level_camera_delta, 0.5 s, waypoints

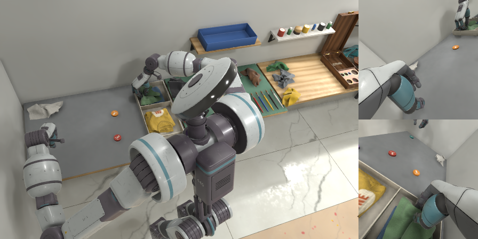R -79 1478 1347, 19 98 7, -93 20 -32, 6, tips 22 44 152, 30 70 154, 5 71 154. L -507 1389 895, -1 100 8, 21 8 -97, 31, tips 21 -33 153, 30 -84 154, 6 -84 154. Base. Camera 1531, 8 78 61, 99 -10 0

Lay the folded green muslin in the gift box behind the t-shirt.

R498500499500500500521t500491501i500512501m501514501 L500500500t500501500i500500500m500500500 B500500500
